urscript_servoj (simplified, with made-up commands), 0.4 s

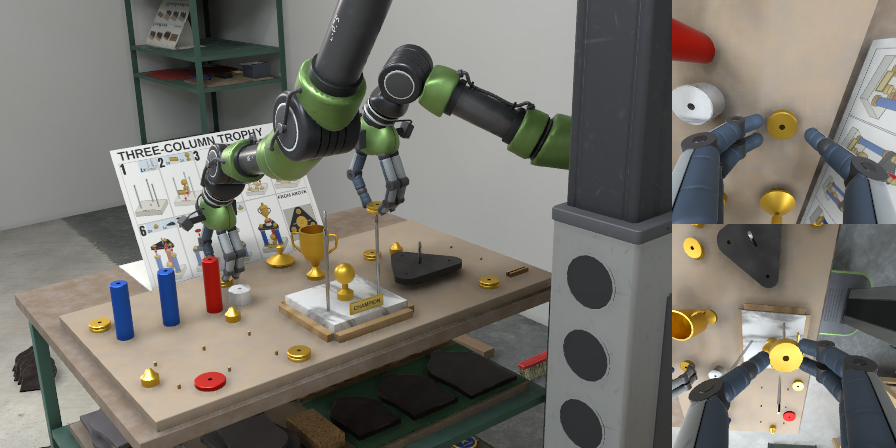R joints -42 -3 119 -20 -81 -151, 408 20 219, 0 0 -100, -99 -17 0, 29, tips 0 -23 145, 12 23 147, -12 23 147. L joints -4 31 44 -10 -36 -165, 697 184 51, 0 0 -100, 100 8 0, 44, tips 0 31 145, 12 -30 146, -12 -30 147. Torso joints 781. Base. Camera -659 840 638, 78 -54 -32, -58 -82 -4
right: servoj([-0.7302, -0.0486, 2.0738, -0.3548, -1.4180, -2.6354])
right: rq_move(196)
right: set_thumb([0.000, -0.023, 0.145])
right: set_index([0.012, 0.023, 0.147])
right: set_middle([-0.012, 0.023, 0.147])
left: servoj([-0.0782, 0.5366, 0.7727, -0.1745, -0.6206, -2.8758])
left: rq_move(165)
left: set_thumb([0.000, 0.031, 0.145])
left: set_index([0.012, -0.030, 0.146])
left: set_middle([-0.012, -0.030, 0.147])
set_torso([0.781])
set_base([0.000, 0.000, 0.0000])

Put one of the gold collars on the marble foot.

right: servoj([-0.7254, -0.0397, 2.0601, -0.3444, -1.4228, -2.6376])
right: rq_move(225)
right: set_thumb([0.000, -0.010, 0.141])
right: set_index([0.012, 0.013, 0.144])
right: set_middle([-0.012, 0.012, 0.144])
left: servoj([-0.0784, 0.5574, 0.7067, -0.1867, -0.5763, -2.8611])
left: rq_move(166)
set_base([0.000, 0.000, -0.0002])
